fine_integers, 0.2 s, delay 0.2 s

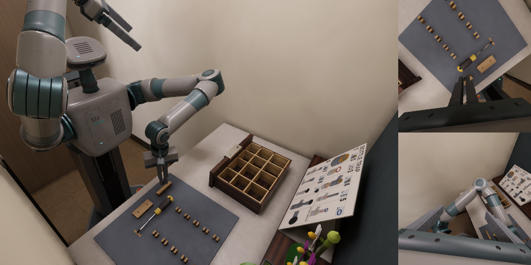R 277 89 677, 18 67 -72, 84 -48 -24, 128. L 469 -16 148, 0 0 -100, -56 -83 0, 8. Base. Camera 914 -410 849, -45 66 -60, 81 58 3
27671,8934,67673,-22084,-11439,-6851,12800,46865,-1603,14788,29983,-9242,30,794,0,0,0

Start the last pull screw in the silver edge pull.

27606,8911,67689,-22099,-11448,-6847,12800,51365,9915,17097,31239,3089,41,0,-2,-6,-2
